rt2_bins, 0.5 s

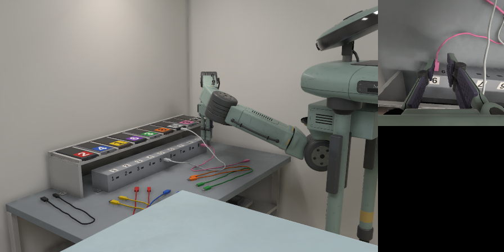R 790 -81 99, 2 0 -100, -20 98 0, 25. Base. Camera -376 1259 570, 67 -70 -23, -73 -69 -2

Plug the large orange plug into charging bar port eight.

0 95 185 171 129 130 193 202 128 128 128
